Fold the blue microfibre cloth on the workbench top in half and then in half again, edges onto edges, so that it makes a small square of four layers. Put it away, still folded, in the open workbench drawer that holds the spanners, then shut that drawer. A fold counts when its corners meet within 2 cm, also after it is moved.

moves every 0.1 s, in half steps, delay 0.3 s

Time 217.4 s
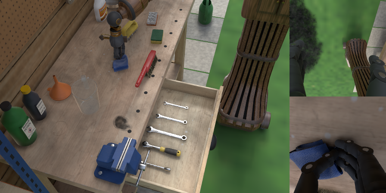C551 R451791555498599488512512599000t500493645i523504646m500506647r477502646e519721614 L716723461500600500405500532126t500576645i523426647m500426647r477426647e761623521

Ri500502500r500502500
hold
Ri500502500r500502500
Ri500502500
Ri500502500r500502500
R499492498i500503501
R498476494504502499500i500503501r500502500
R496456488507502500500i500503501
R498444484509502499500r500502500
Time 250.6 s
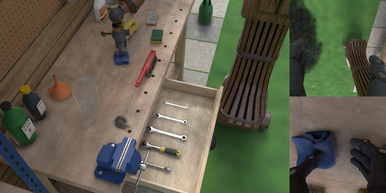C551 R455787565500600502491498600056t500460644i523534647m500534647r477534647e517709619 L716723461500600500405500532126t500576645i523426647m500426647r477426647e761623521

R500498507506500501500t500503501
R500498507506500501500t500505501
R499498506504500499500t500505501
R499496506504500499500t500505500
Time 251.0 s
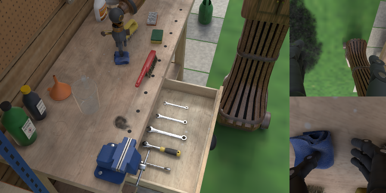C551 R455787566500600505492495600061t500456644i523535647m500535647r477535647e517709619 L716723461500600500405500532126t500576645i523426647m500426647r477426647e761623521

R500486503504500499500t500505500
R500472500504500499500
R503462493503500498500
R503462483t500501500
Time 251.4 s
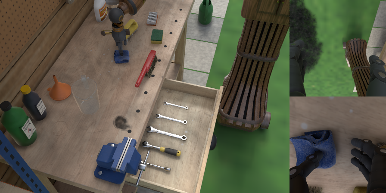C551 R454786567500600509492491599057t500460645i523535647m500535647r477535647e517711619 L716723461500600500405500532126t500576645i523426647m500426647r477426647e761623521

R503474460496500498500
R507486438490500500500t500499500
R507494431488500501500
R506496436488500501500
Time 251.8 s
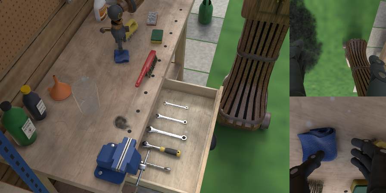C551 R455779566500599511492489599054t500464645i523535647m500535647r477535647e516709617 L716723461500600500405500532126t500576645i523426647m500426647r477426647e761623521

R505498449491500501500
R505496462494498502500
R503498480
R501498494
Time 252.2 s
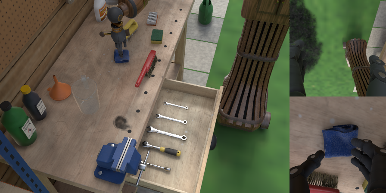C551 R456777552501600503492497600054t500463645i523535647m500535647r477535647e518720610 L716723461500600500405500532126t500576645i523426647m500426647r477426647e761623521

R500500500
hold
hold
hold
R498502504503504500500t500494500i500506500m500506500r500506500
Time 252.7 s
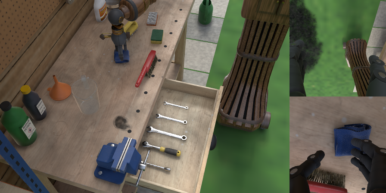C551 R456777547500600501491499600054t500463645i523535647m500535647r477535647e518723606 L716723461500600500405500532126t500576645i523426647m500426647r477426647e761623521

R496506505507508500500
R496510505512512499500
R495510506514514499500
R495510506514512499500
R496510508516512501500r500501500
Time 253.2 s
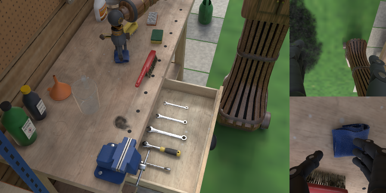C551 R456778548500600504495496600063t500459645i523540647m500539647r477539647e518724604 L716723461500600500405500532126t500576645i523426647m500426647r477426647e761623521

R496512508516514501500
R496512508514514499500
R496508505513510501500
R496506505510508500500
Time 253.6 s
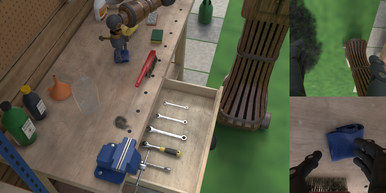C551 R455780550501599515505485599065t500458645i523541647m500541647r477541647e520728596 L716723461500600500405500532126t500576645i523426647m500426647r477426647e761623521

hold
hold
hold
R501508502
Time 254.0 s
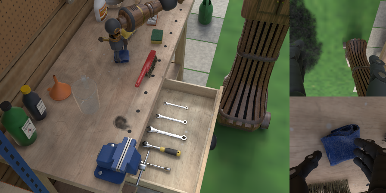C551 R454782551503597523513477597065t500457645i523541647m500541647r477541647e521730589 L716723461500600500405500532126t500576645i523426647m500426647r477426647e761623521

R500516500
R500520500
R498518501
R500518503
